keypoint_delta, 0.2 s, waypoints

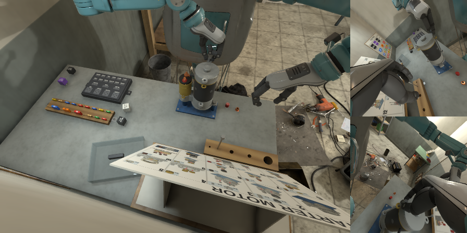R 108 415 496, 1 100 0, 94 -1 -34, 0, tips 15 36 124, 16 58 126, 7 44 71. L 252 406 297, 0 100 0, 100 0 -2, 36, tips 15 -21 124, 24 -72 125, 6 -72 125. Base. Camera 668, -3 85 52, 100 4 0

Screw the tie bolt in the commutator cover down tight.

R500501501508499514490499482t502509497i502487496m500500495 L500501500504499500495499500t500500500i500500500m500500500 B499500500
